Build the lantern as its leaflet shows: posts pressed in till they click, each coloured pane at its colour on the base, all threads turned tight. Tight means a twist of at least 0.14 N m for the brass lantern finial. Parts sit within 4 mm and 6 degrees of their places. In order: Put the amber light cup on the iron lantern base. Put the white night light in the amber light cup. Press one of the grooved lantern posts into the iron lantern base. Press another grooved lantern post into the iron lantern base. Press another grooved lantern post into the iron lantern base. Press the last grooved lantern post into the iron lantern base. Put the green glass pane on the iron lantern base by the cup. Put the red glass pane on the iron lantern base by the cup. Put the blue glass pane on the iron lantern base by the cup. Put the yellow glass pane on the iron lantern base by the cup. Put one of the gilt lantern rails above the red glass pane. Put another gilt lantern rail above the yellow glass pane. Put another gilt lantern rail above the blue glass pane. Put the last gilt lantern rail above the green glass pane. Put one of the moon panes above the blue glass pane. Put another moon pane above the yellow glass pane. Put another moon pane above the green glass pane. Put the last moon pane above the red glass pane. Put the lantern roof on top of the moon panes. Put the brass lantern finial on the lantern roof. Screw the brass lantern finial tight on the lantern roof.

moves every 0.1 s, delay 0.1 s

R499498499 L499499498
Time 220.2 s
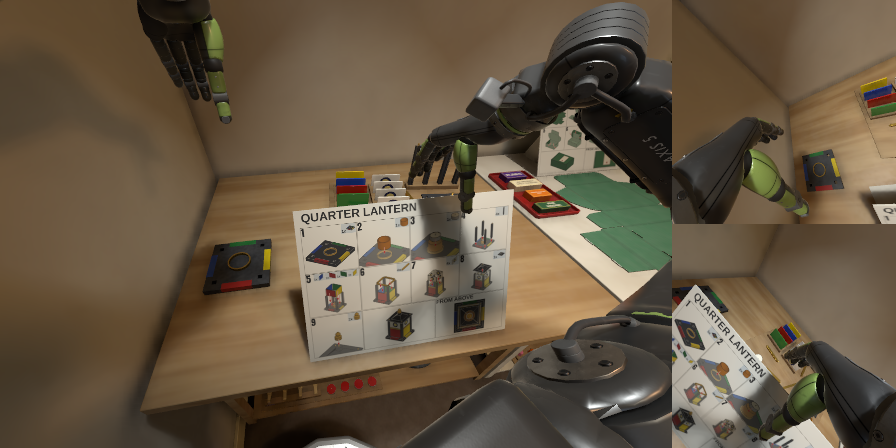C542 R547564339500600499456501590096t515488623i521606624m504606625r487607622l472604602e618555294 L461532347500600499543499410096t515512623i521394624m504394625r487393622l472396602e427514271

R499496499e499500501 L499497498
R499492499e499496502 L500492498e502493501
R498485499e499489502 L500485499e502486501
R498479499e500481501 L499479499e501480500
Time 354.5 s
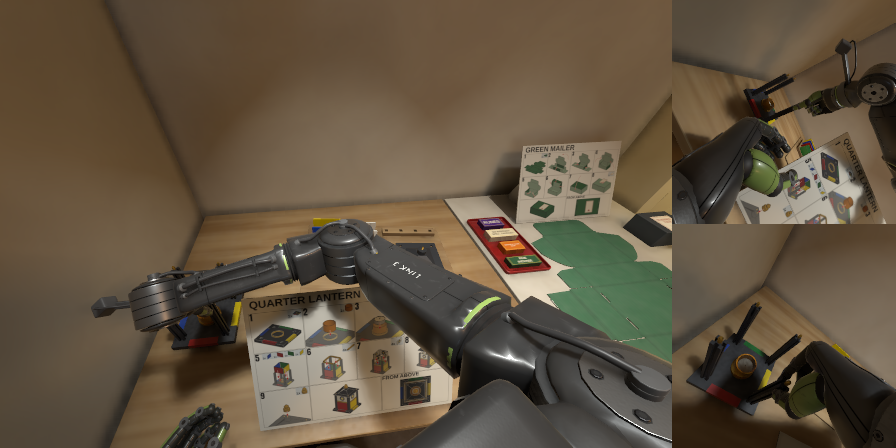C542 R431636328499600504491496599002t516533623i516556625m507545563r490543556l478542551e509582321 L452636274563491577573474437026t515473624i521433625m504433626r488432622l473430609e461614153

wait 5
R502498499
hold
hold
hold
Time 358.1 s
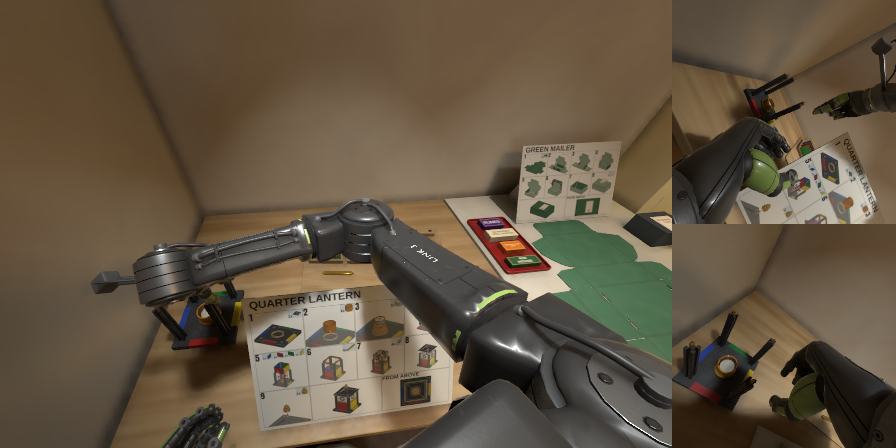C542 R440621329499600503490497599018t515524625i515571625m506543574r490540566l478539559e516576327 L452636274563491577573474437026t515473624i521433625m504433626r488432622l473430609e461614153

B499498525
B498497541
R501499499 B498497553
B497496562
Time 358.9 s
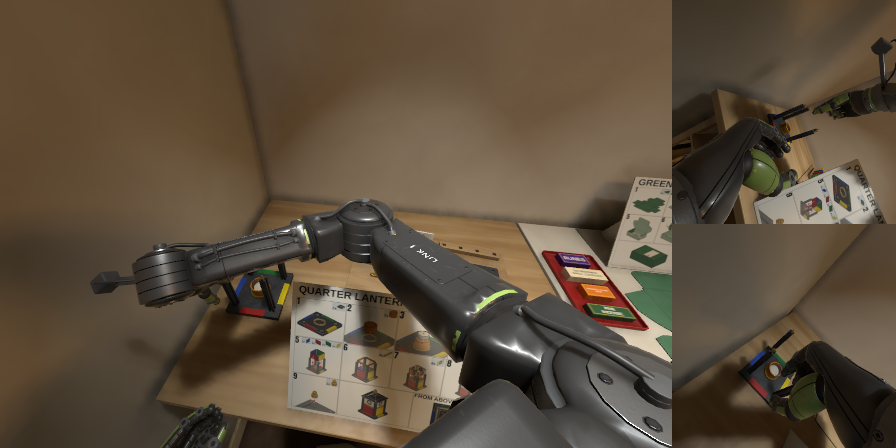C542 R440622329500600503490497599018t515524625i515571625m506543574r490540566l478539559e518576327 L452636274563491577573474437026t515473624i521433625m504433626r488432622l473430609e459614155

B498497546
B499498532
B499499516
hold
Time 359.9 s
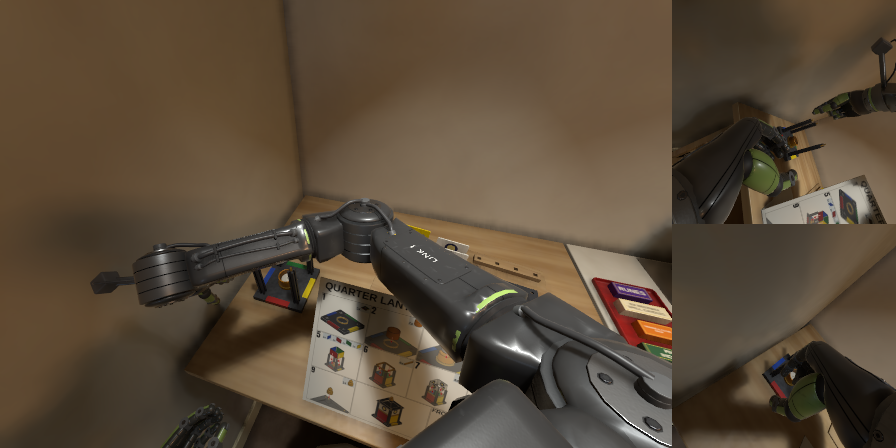C542 R440622329499600503490497599018t515524625i515571625m506543574r490540566l478539559e516576327 L452636274563491577573474437026t515473624i521433625m504433626r488432622l473430609e461614153

Rt500471500i504525501m498530545
Rt500470497i508528497m500551542
Rm500552525
Rm502536507
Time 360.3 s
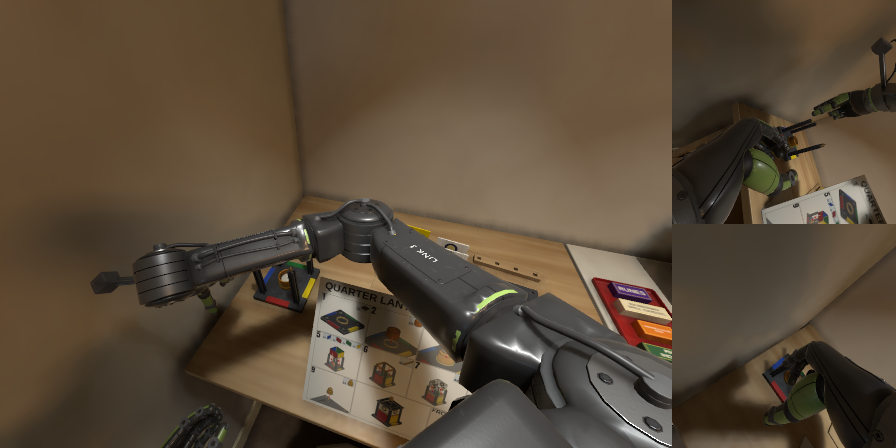C542 R440622329499600503490497599070t515498626i519597627m504568618r490540566l478539559e516576327 L452636274563491577573474437026t515473624i521433625m504433626r488432622l473430609e461614153

Rm501518501
Rm501508500
hold
hold
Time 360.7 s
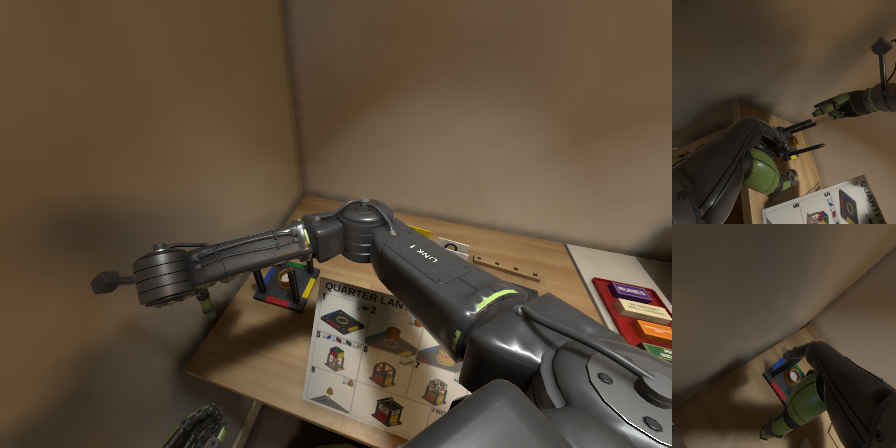C542 R440622329499600503490497599096t515488623i523605625m506606626r490540566l478539559e516576327 L452636274563491577573474437026t515473624i521433625m504433626r488432622l473430609e461614153

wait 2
R501498500t500502501i500498501m500499500
R504492501t500517502i500488501m500488500
R509486503500501500500
R520489508500503499500i501489500m500489500e515486510
R532497514499504499500t500507499i501491499m500488500e524486513
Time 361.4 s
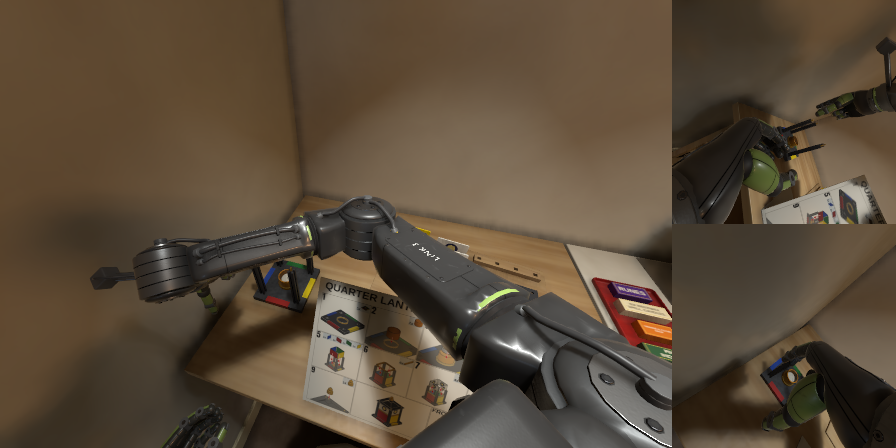C542 R441619329499600503491496600086t515497625i523597626m506600626r490540566l478539559e517575328 L452636274563491577573474437026t515473624i521433625m504433626r488432622l473430609e461614153

R541503518499505499500t500509500i500490500m500488500e535495514
R547506521499506499500t500512500i500489500m500488500e540501512
R550507522499507498500t500511500i500488500m500488500e543503510
R550506521499506498500t500509500i500488500m500488500e543502507
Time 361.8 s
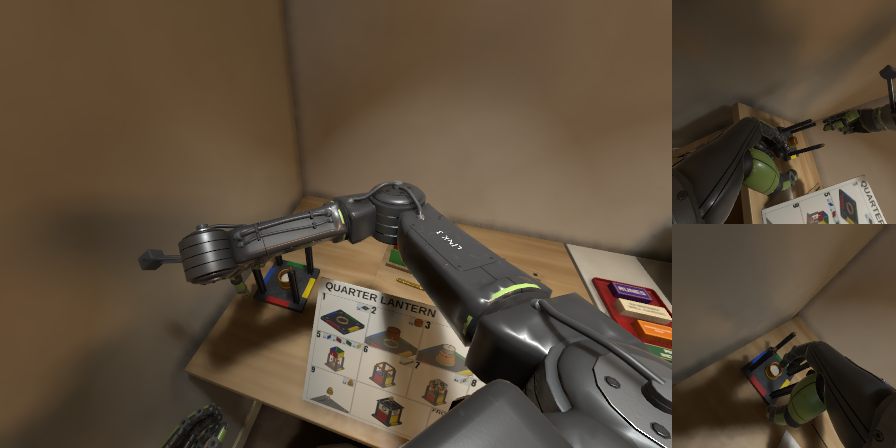C542 R455619335501600503497497600059t515510625i524585625m506585626r490540566l478539559e531572333 L452636274563491577573474437026t515473624i521433625m504433626r488432622l473430609e461614153

R549507521499506498500t500509500i500488500m500487500e545501505
R548507521500506498500t500510500m500489500e544500502
R548507521500507498500t500504500i500494500m500494500e543501499
R548506521499507498500t500505500i500496500m500497500e543498497
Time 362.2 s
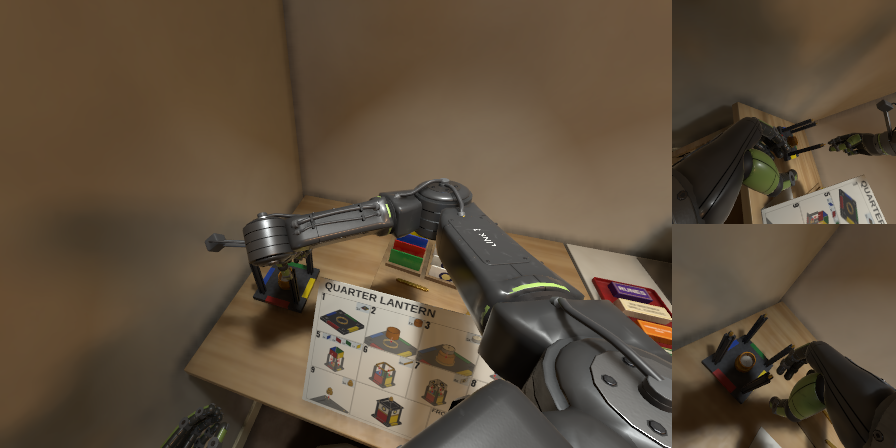C542 R480623346504600501508499600030t515524625i524569626m506568626r490540566l478539559e551572335 L452636274563491577573474437026t515473624i521433625m504433626r488432622l473430609e461614153

R548507522499506498500t501506498i500496499m500497498
R548507521499506498500t500502500i500499500m500499500
R549507521500507498500t500501500
R548506521500507498500
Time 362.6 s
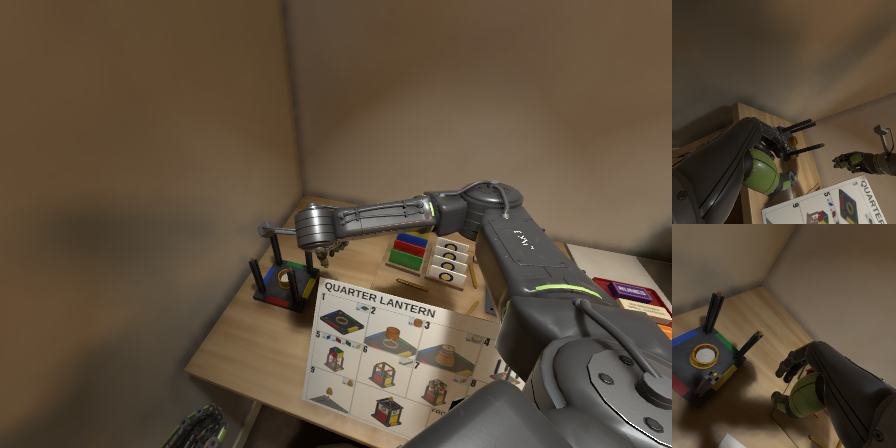C542 R498626354506600500516499599020t515530624i524564625m506564625r490540566l478539559e570572332 L452636274563491577573474437026t515473624i521433625m504433626r488432622l473430609e461614153

R547506521499506498500e536493487
R547507521499506499500
R547506521500506499500
R548506521500506498500
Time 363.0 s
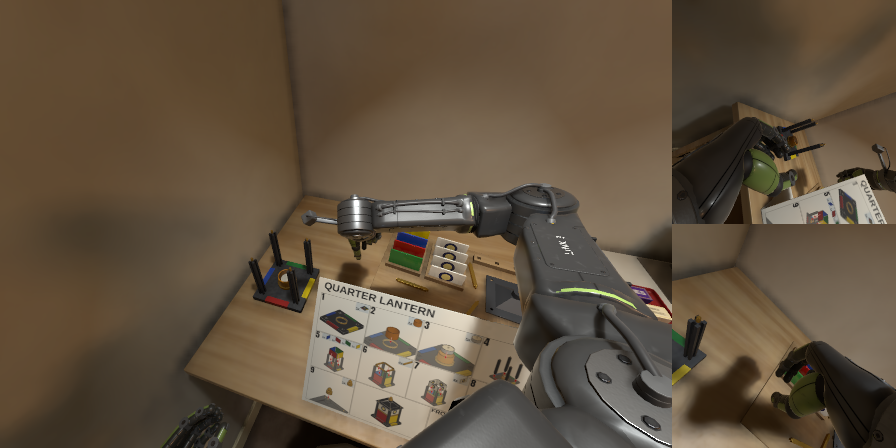C542 R522629364509600497527500596021t515529625i524565626m506565626r490540566l478539559e586570326 L452636274563491577573474437026t515473624i521433625m504433626r488432622l473430609e460614153

R547506521500507498500
R548507522500507498500
R546508521499506498500
R544511520499506498500
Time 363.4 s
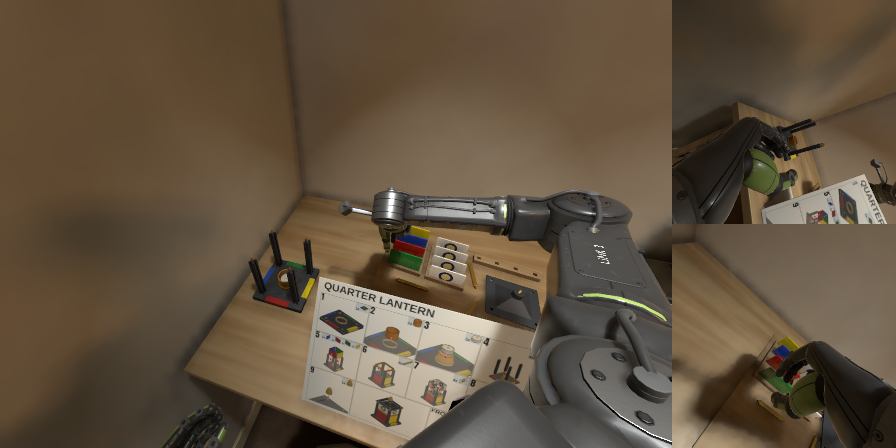C542 R543633373511599495537500593021t515529625i524565626m506565626r490540566l478539559e597569319 L452636274563491577573474437026t515473624i521433625m504433626r488432622l473430609e460614153

R533517515500505499500
R520522509501503499500
R510521504
R502516501
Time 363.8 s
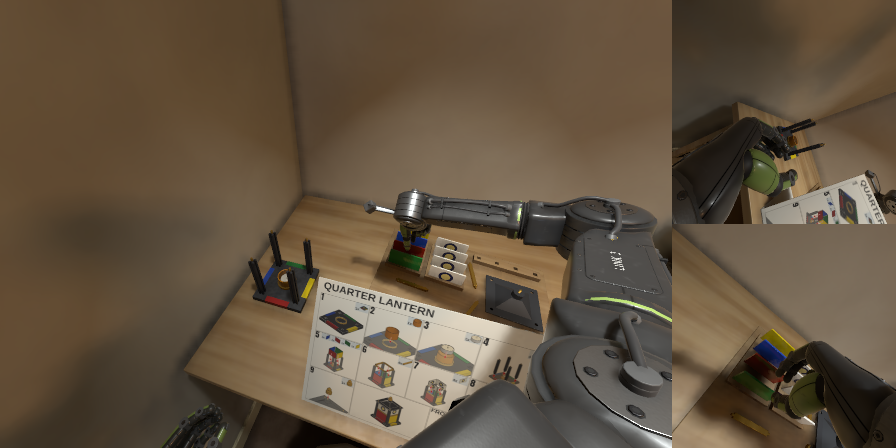C542 R559641380512599494543501590021t515529625i524565626m506565626r490540566l478539559e601570315 L452636274563491577573474437026t515473624i521433625m504433626r488432622l473430609e460614153

R500509500
hold
hold
hold
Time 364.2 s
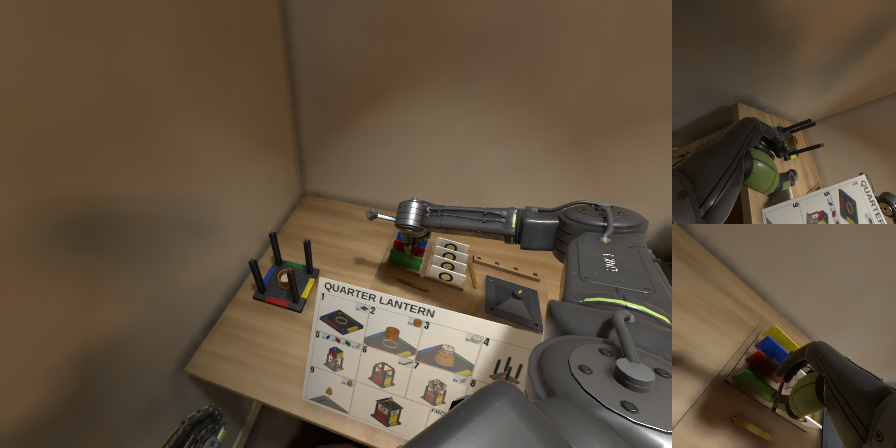C542 R560645380512599494543500590021t515529625i524565626m506565626r490540566l478539559e601571315 L452636274563491577573474437026t515473624i521433625m504433626r488432622l473430609e460614153

hold
hold
hold
R497499499
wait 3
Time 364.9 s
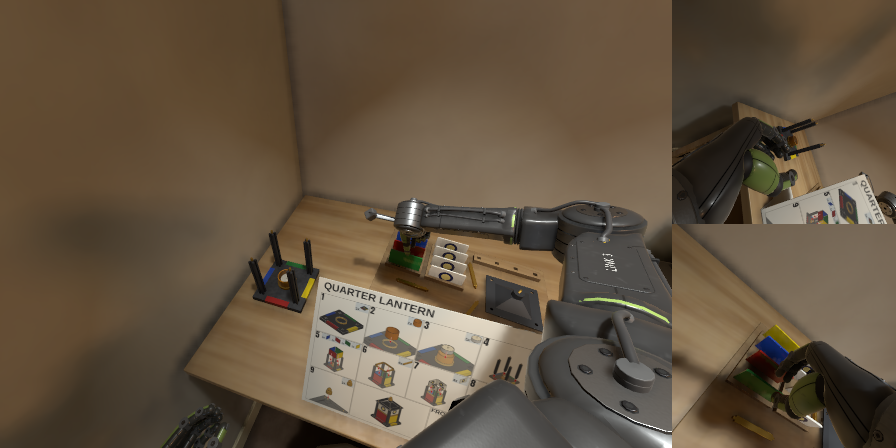C542 R559645380512599494543500590021t515529625i524565626m506565626r490540566l478539559e600571316 L452636274563491577573474437026t515473624i521433625m504433626r488432622l473430609e460614153

R497504500
R496510501499500500500
R497514501
R498515500
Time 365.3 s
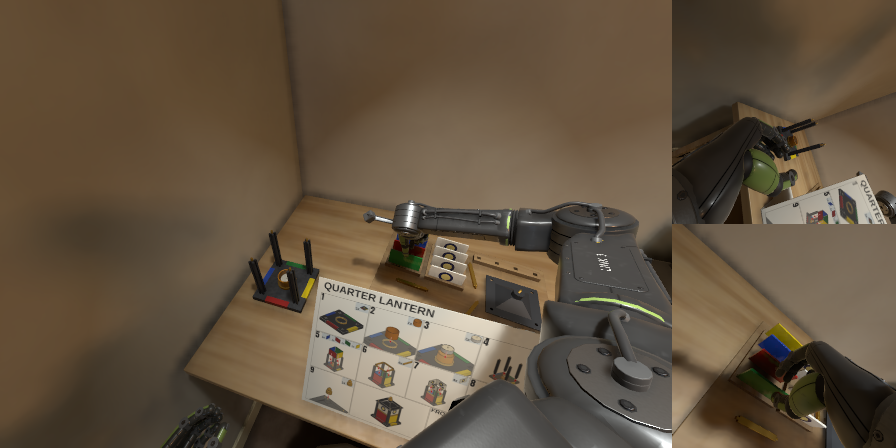C542 R558648380512599493543501590021t515529625i524565626m506565626r490540566l478539559e599572316 L452636274563491577573474437026t515473624i521433625m504433626r488432622l473430609e460614153

R499513500
R499510500e496501503
R499505500
hold
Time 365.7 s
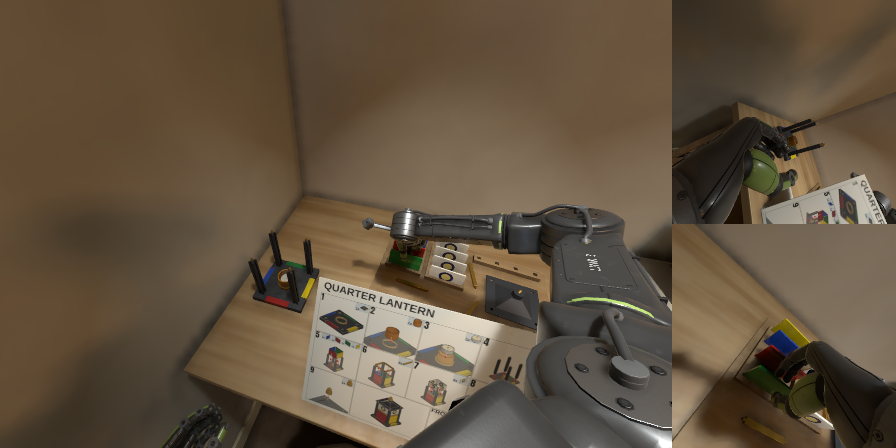C542 R558654380512599493543501590021t515529625i524565626m506565626r490540566l478539559e597574317 L452636274563491577573474437026t515473624i521433625m504433626r488432622l473430609e460614153

R499499499
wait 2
Rt500506500i500494500m500494500
hold
Rt500506500i500494500m500494500
Rt500506500i500493500m500494500
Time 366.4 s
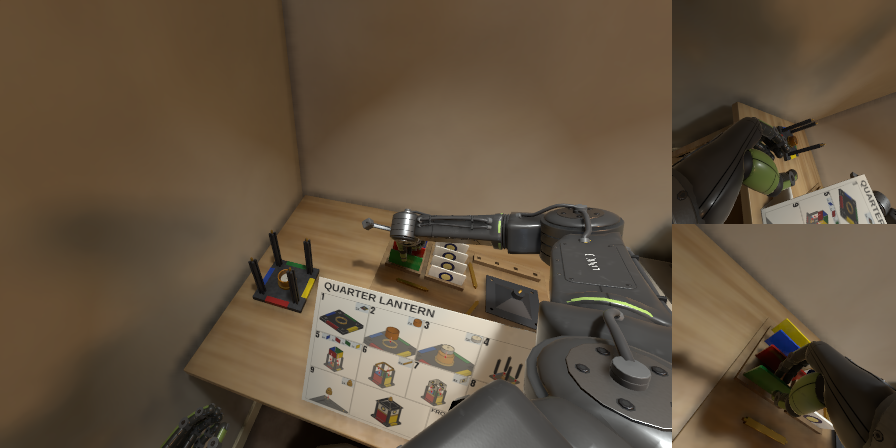C542 R558654380512599493543501590013t515533625i524561626m506560626r490540566l478539559e597574318 L452636274563491577573474437026t515473624i521433625m504433626r488432622l473430609e460614153

Rt500505500i500494500m500494500
Rt500505500i500493500m500494500
Rt500506499i500495499m500495499
Rt501506498i499496498m500497498
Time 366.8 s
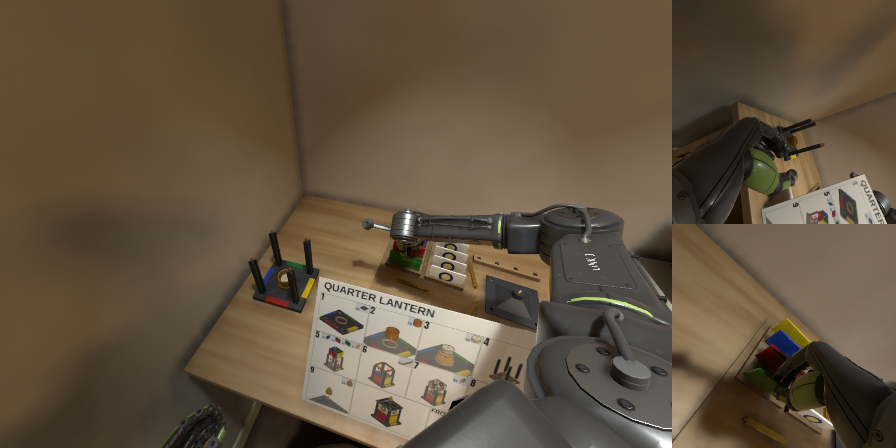C542 R558654380512599493543501590002t515538625i524555626m506554626r490540566l478539559e597574318 L452636274563491577573474437026t515473624i521433625m504433626r488432622l473430609e460614153

Rt501512495i498495497m500496496r500501498l501501498
Rt502516494i498493497m499494496r500500497
R499494499i498493497l501500497
R499486499i498492497m499493497r500500497l500500498
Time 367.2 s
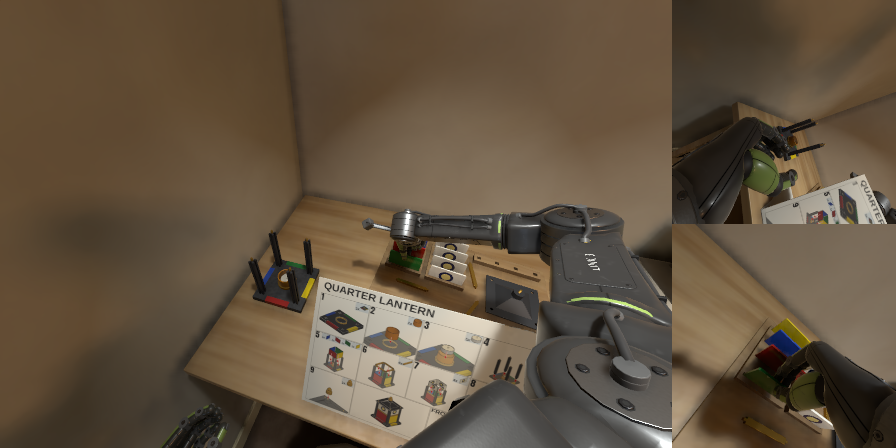C542 R558654380512599493543501590000t515539624i524554626m506554625r490541564l479540558e597574318 L452636274563491577573474437026t515473624i521433625m504433626r488432622l473430609e460614153

R497477500r500500497l500500498
R494469500l500500498
R483467499500499500500r500500497l501501498
R468471499
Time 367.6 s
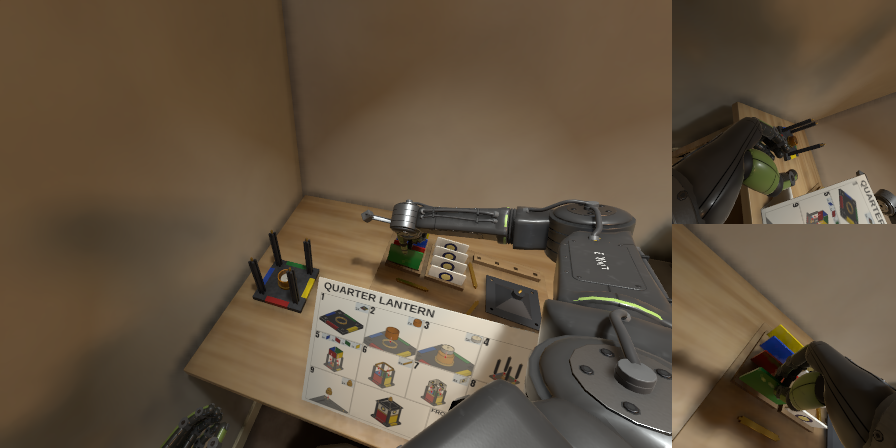C542 R557645380512599493543501590000t515540624i524554626m506554625r490540561l479540555e599571317 L452636274563491577573474437026t515473624i521433625m504433626r488432622l473430609e460614153

R457475499500498499500r500501497l500501498
R452477498500498499500
R452477499500498500500e469497519
R453477499500498500500r499501498l500501498e468494518
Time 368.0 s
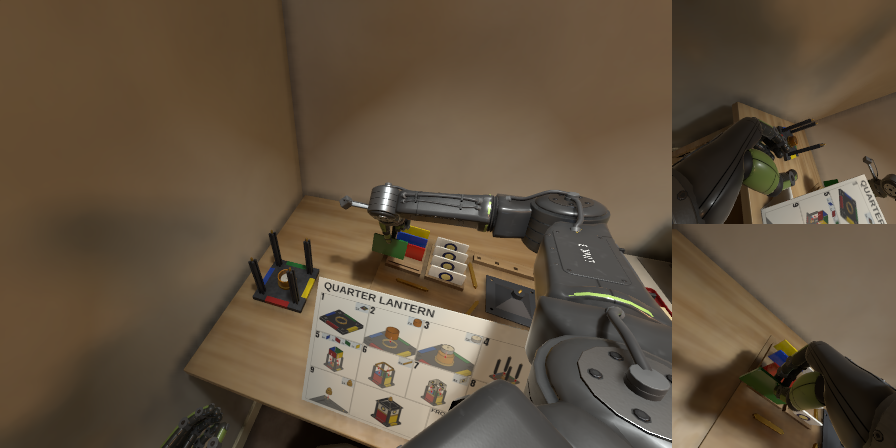C542 R543635380513599494541500591000t515540624i524554626m506554625r490541558l479541553e590571323 L452636274563491577573474437026t515473624i521433625m504433626r488432622l473430609e460614153

R454477498500498500500
R453477498500498500500
R453477498500498500500t501514495r500502499
R453477499500498500500
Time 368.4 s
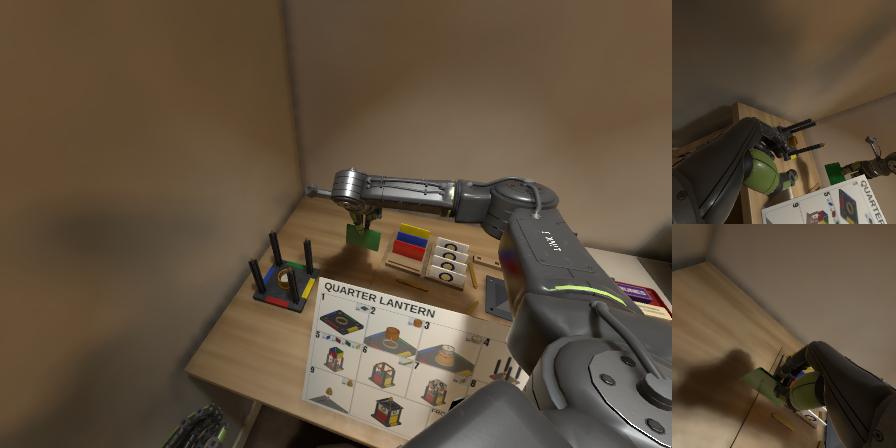C542 R520625380513599494538500592000t515540624i524554626m506554625r490542556l478542551e576569331 L452636274563491577573474437026t515473624i521433625m504433626r488432622l473430609e461614153

R453477498500498500500
R453477498501498500500e460489507
R453476498501498500500
R454476498500498500500
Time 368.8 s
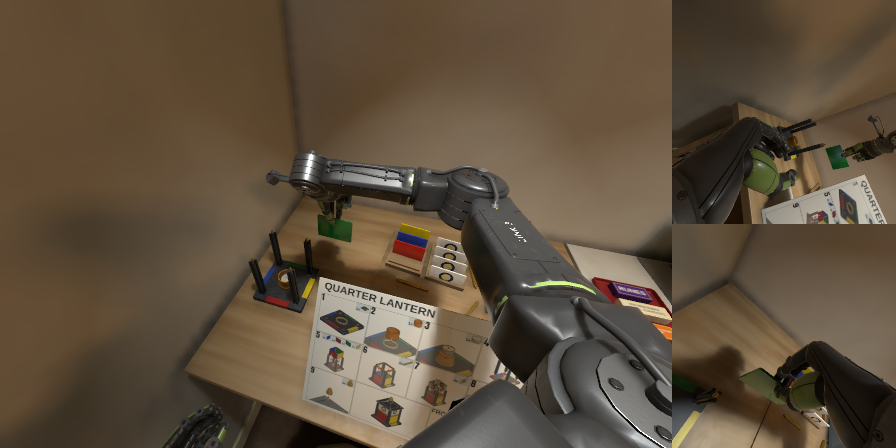C542 R500615380513599495535500594000t515540624i524554626m506554625r490543556l478542551e558566335 L452636274563491577573474437026t515473624i521433625m504433626r488432622l473430609e461614153

R454478498500498500500
R455479498501498500500
R460487498501498500500
R469502498
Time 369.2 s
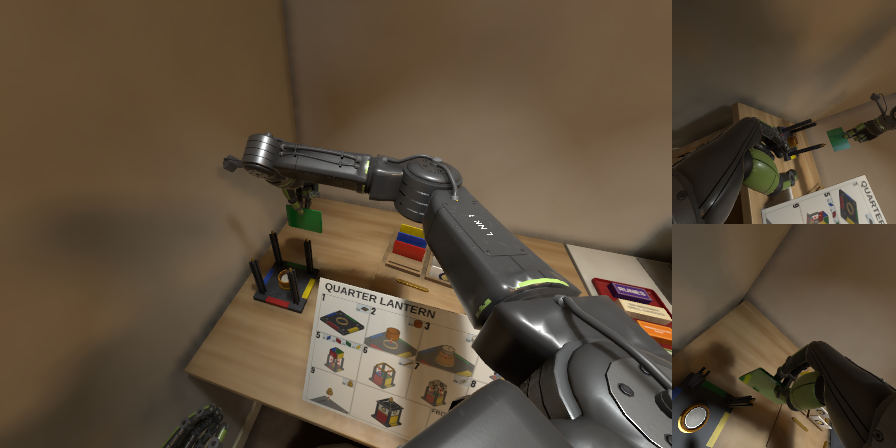C542 R482607380514599495533500594000t515540624i524554626m506554625r490543556l478542551e538562335 L452637274563491577573474437026t515473624i521433625m504433626r488432622l473430609e461614153

R481512499501499501500
R492515499e494505498
R499511499
hold
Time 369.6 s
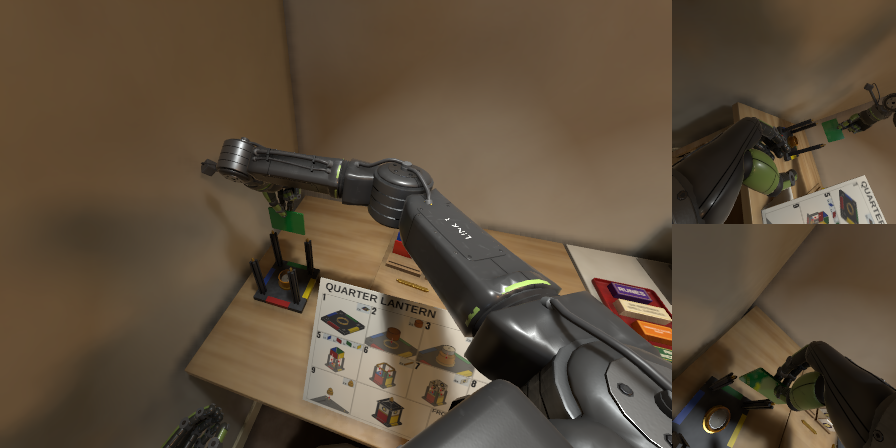C542 R470610380514599496531499595000t515540624i524554626m506554625r490543556l478542551e529563334 L452636274563491577573474437026t515473624i521433625m504433626r488432622l473430609e461614153

R501500500500500500500
R501499500
hold
hold
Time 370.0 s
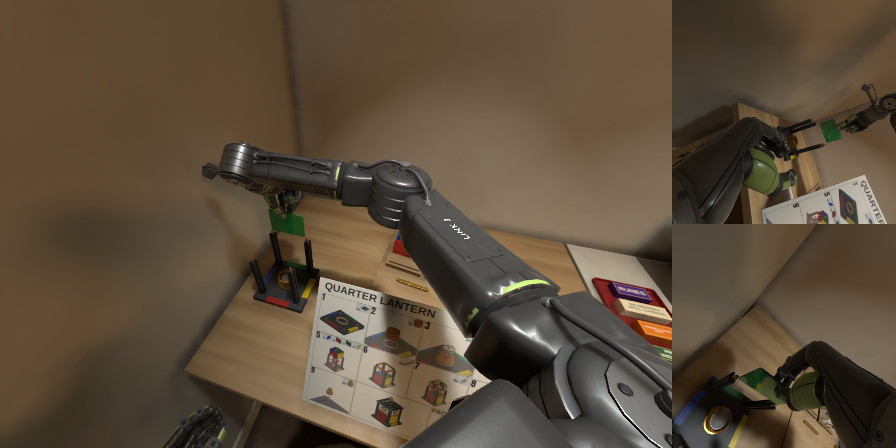C542 R470611380514599496531499595000t515540624i524554626m506554625r490543556l478542551e529563334 L452636274563491577573474437026t515473624i521433625m504433626r488432622l473430609e461614153

hold
hold
hold
R502498498
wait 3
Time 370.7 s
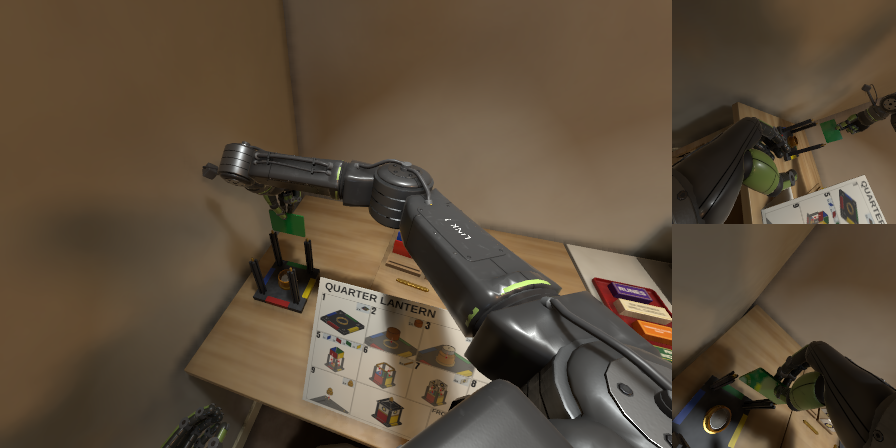C542 R470611380514599496531499595000t515540624i524554626m506554625r490543556l478542551e529564334 L452636274563491577573474437026t515473624i521433625m504433626r488432622l473430609e461614153

R501501500
R500504500500500499500
R500506500
R500505499
R501503499
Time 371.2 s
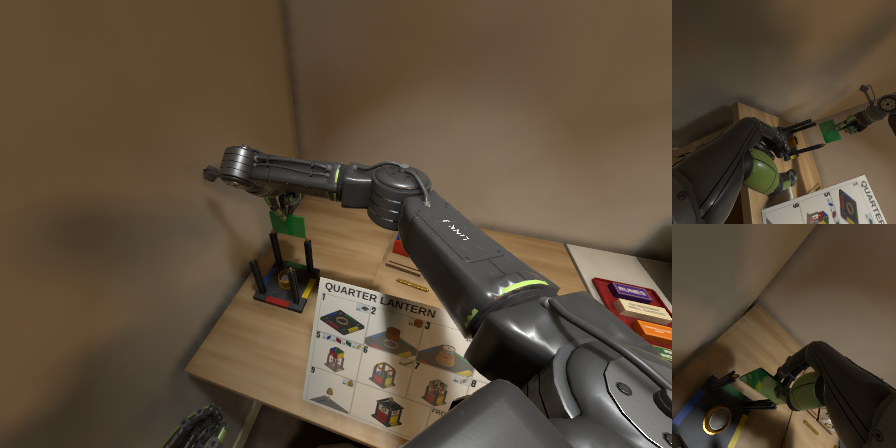C542 R470613380514599496531499595000t515540624i524554626m506554625r490543556l478542551e529564334 L452636274563491577573474437026t515473624i521433625m504433626r488432622l473430609e461614153

hold
hold
hold
hold
R499499499501500500500
